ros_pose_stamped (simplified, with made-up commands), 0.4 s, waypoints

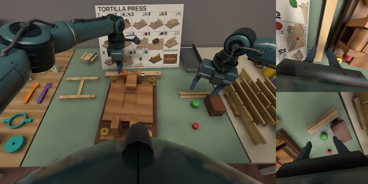R 449 -256 94, 2 11 -99, -34 -93 -11, 72. L 613 85 62, -2 -1 -100, -100 -1 2, 39. Base. Head 0 51. Camera 106 -1 503, 63 0 -78, 0 -100 0
right_pose: {position: {x: 0.4486, y: -0.2556, z: 0.0936}, orientation: {x: -0.983, y: 0.173, z: 0.001, w: 0.054}}
right_gripper: {position: 0.0716}
left_pose: {position: {x: 0.6132, y: 0.0853, z: 0.0617}, orientation: {x: 0.711, y: -0.703, z: -0.003, w: 0.008}}
left_gripper: {position: 0.0386}
base: {forward: 0.0000, left: 0.0000, turn_left: 0.000}
head: {pan: 0.000, tilt: 0.889}

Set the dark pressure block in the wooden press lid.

right_pose: {position: {x: 0.4220, y: -0.3197, z: 0.0799}, orientation: {x: -1.000, y: -0.005, z: -0.003, w: 0.000}}
right_gripper: {position: 0.0710}
left_pose: {position: {x: 0.6131, y: 0.0873, z: 0.0566}, orientation: {x: 0.711, y: -0.703, z: 0.006, w: 0.017}}
base: {forward: 0.0000, left: 0.0001, turn_left: 0.000}
